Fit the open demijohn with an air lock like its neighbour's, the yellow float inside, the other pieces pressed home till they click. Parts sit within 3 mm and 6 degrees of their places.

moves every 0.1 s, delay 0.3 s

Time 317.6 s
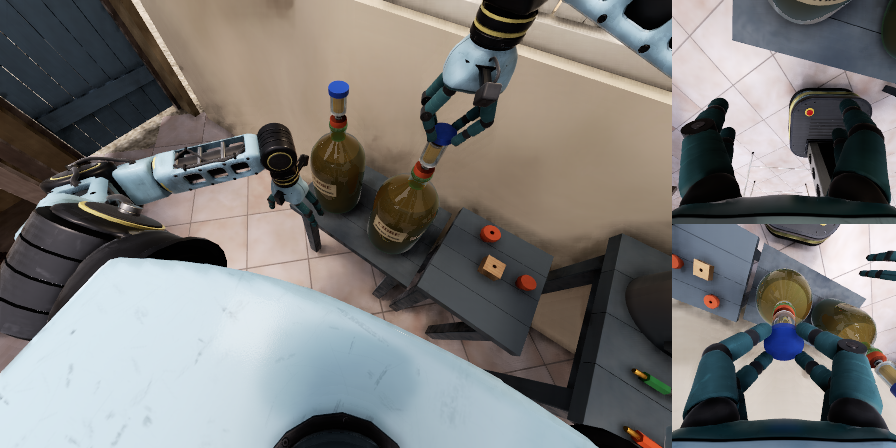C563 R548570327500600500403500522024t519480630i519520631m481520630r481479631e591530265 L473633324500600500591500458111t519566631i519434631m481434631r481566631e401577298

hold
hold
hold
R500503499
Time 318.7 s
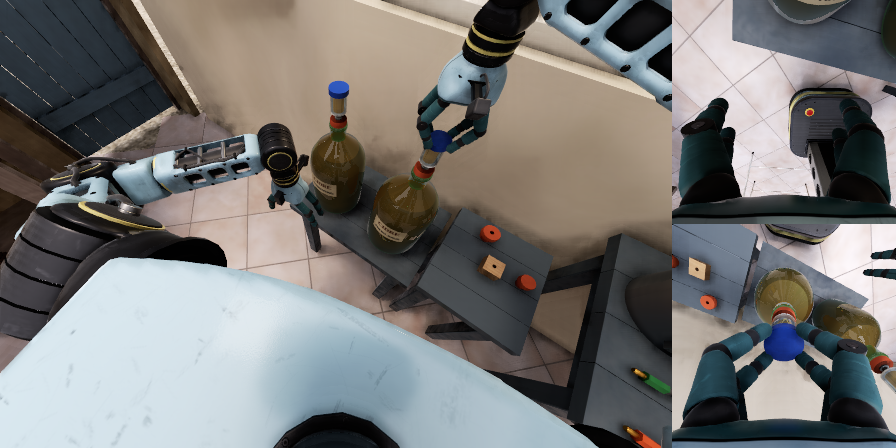C563 R548573327500600501403500522024t519480630i519520631m481520630r481479630e593532266 L473633325500600500591500458111t519566631i519434631m481434631r481566631e401578299

R500498498
R500497498
R500497498
hold
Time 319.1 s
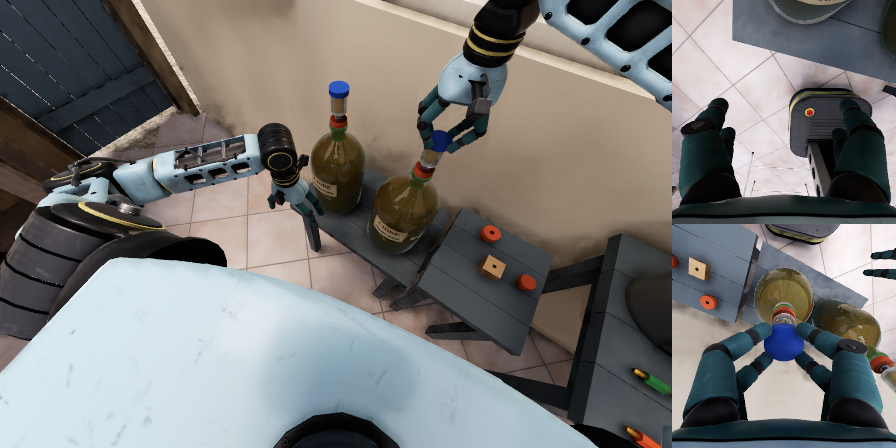C563 R548573327500600500403500522024t519480630i519520631m481520630r481479630e592531266 L473633325500600500591500458111t519566631i519434631m481434631r481566631e401578298

hold
Rt499507498i500488496m500489496r500512496
Rt500502499i500496499m500496499r500504499
Rt500499500i500501500m500501500r500499500
Rt500497500i500503500m500503500r500497500
Rt500495500i500505500m500505500r500495500
Rt500482500i500518500m500518500r500483500
Rt500483501i500518500m500519500r500482500
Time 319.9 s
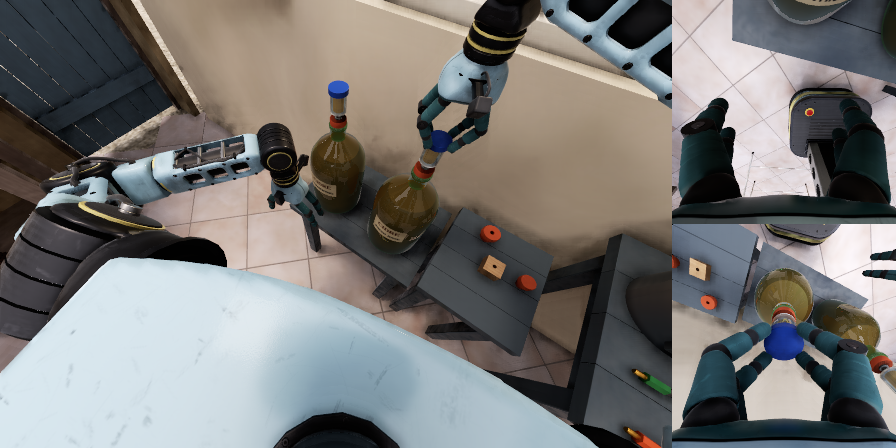C563 R548572326500600500403500522027t519479630i519522631m481522631r481477631e592531265 L473633324500600500591500458111t519566631i519434631m481434631r481566631e401577298

R501500499i500513500m500513500r500487500
hold
Rt499499500r500499500
R501499499
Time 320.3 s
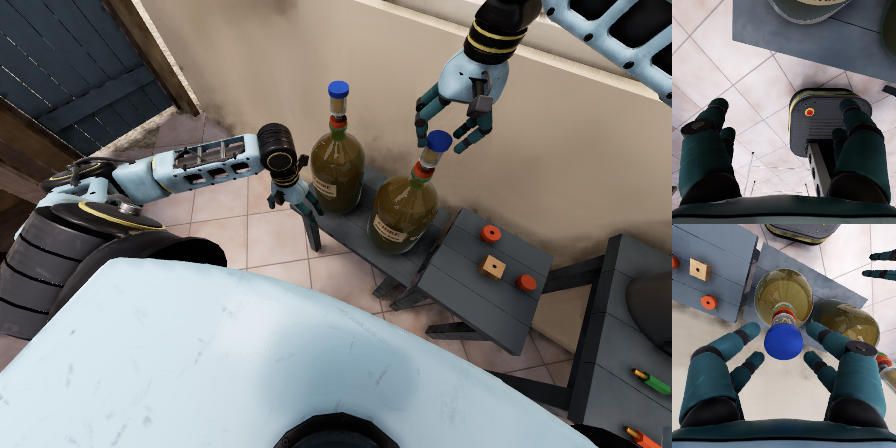C563 R548572327500600500403500522058t519462631i519537631m481537631r481463631e592531265 L473633324500600500591500458111t519566631i519434631m481434631r481566631e401577298

R501496499
R501491498
R503482493e501490496
R507476486e506487492
R517477472e520489482
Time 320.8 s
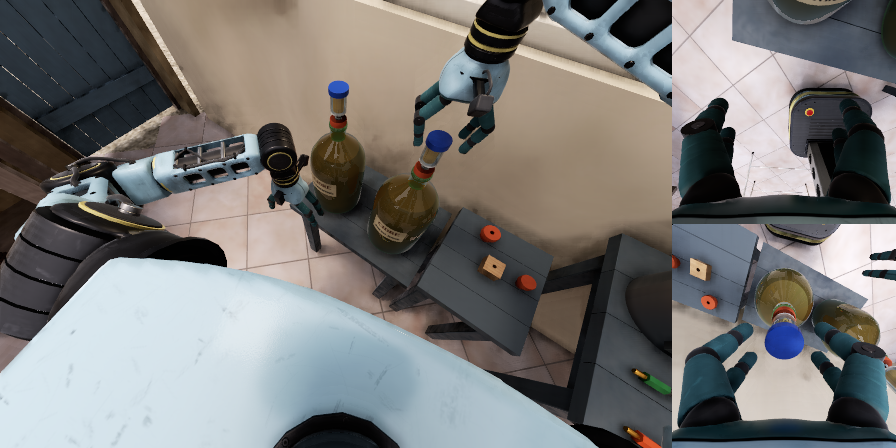C563 R548571327500600500403500522063t518460631i519540631m481540631r481460631e592531265 L473633324500600500591500458111t519566631i519434631m481434631r481566631e401577298

R525483458e533494472
R534490446
R537495440
R536498441
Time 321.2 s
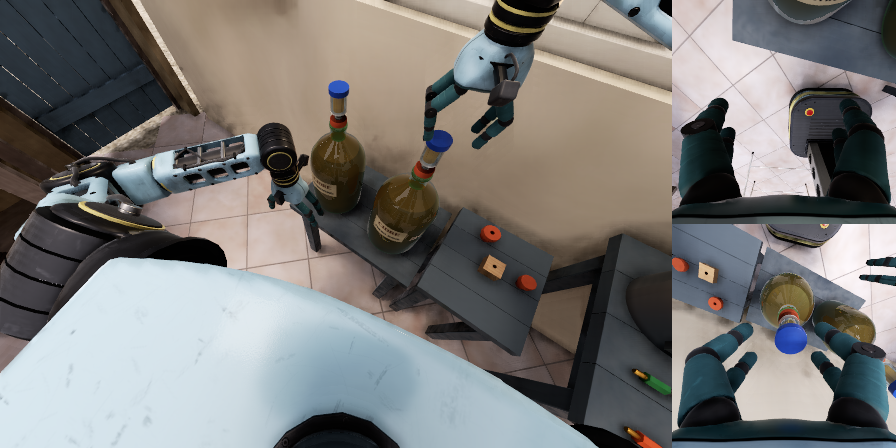C563 R552564320500600501403500522063t518460631i519540631m481540631r481460631e597527260 L473632324500600500591500458111t519566631i519434631m481434631r481566631e401577298

R532500446
R525500457
R519500468
R511500481
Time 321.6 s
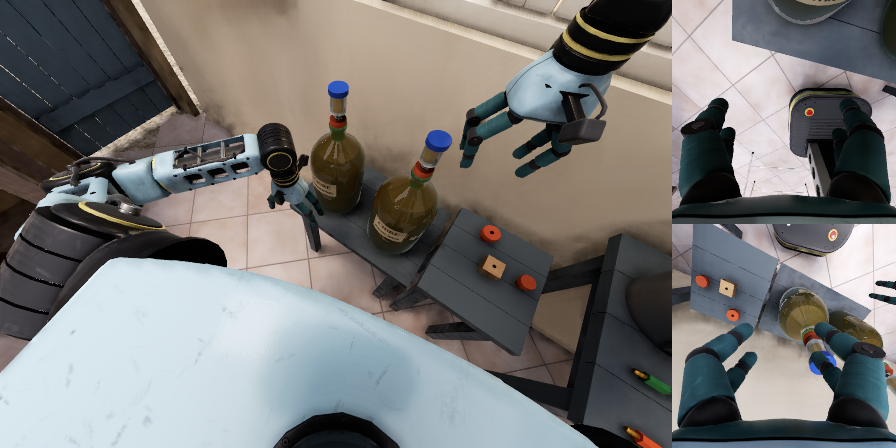C563 R563563303500600502403499522063t518460631i519540631m481540631r481460631e611529246 L473633325500600500591500458111t519566631i519434631m481434631r481566631e401577298

hold
hold
hold
hold
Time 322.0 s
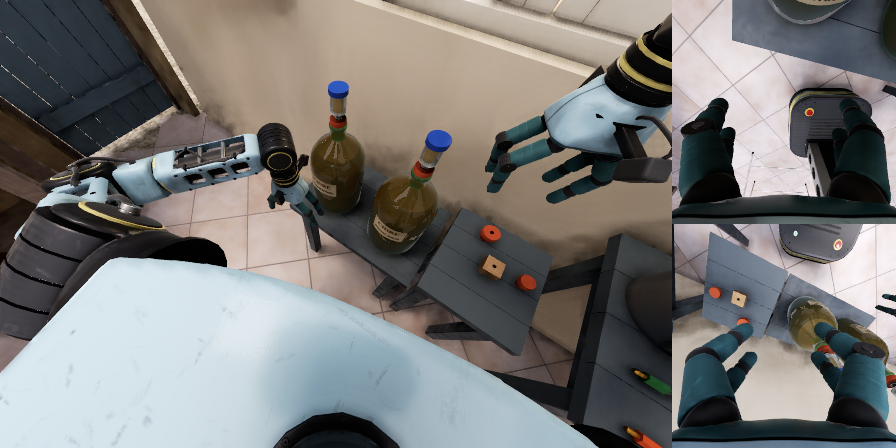C563 R567563295500600501403500522063t518460631i519540631m481540631r481460631e615531239 L473633325500600500591500458111t519566631i519434631m481434631r481566631e401578298

hold
hold
hold
hold
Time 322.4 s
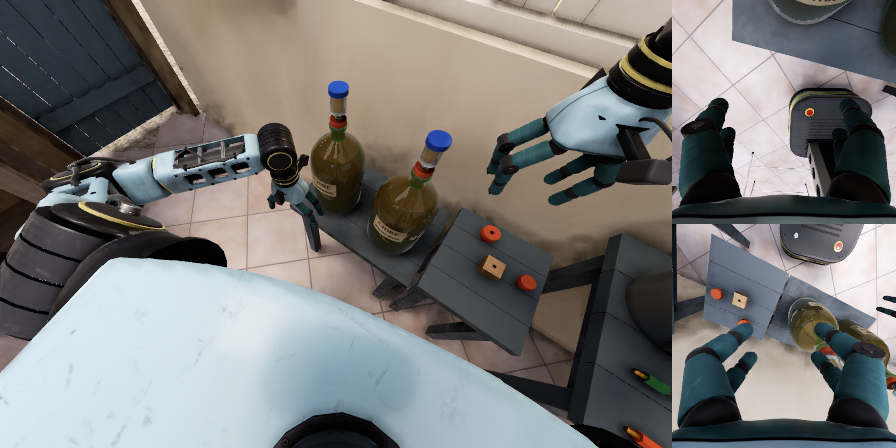C563 R567563295500600500403500522063t518460631i519540631m481540631r481460631e615531239 L473633325500600500591500458111t519566631i519434631m481434631r481566631e401578298

hold
hold
hold
hold
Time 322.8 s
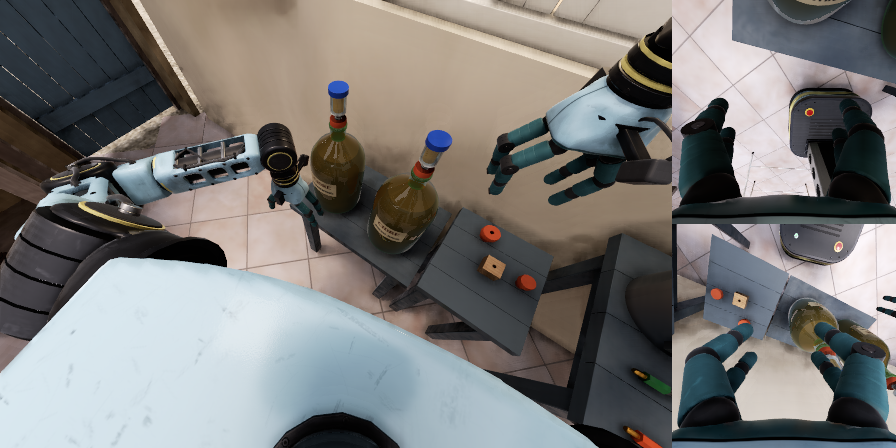C563 R567563295500600500403500522063t518460631i519540631m481540631r481460631e615531239 L473633325500600500591500458111t519566631i519434631m481434631r481566631e401578298

done
